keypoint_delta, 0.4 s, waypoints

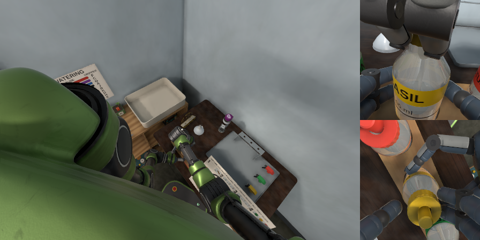R 40 902 320, -6 100 -3, -97 -6 -22, 40, tips 0 -29 145, 12 28 146, -12 28 146. L 32 971 317, 80 29 52, 54 -1 -84, 48, tips 0 32 145, 12 -33 147, -12 -33 146. Base. Camera 1043, 0 86 52, 100 0 0

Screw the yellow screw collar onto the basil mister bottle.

R493498497493496526535504486t500507500i500494500m500500500 L500499499492500513507500489t500473491i500524493m500524493 B499500500
